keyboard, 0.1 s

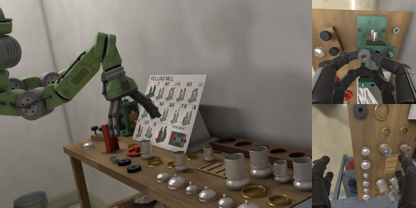R -108 246 1204, 20 98 -6, 85 -14 51, 126, tips 18 -74 147, 18 74 147, -18 74 147, -18 -74 147. L -240 257 1908, 5 99 -9, 86 0 51, 16, tips 18 16 145, 18 -16 145, -18 -5 146, -18 4 146. Base. Camera 430, -3 16 99, 98 17 0

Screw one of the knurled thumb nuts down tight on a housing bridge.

L> a3 s1 e9 x14 thumb 0 11 8 index 0 -15 13 middle 0 -15 16 ring 0 15 16
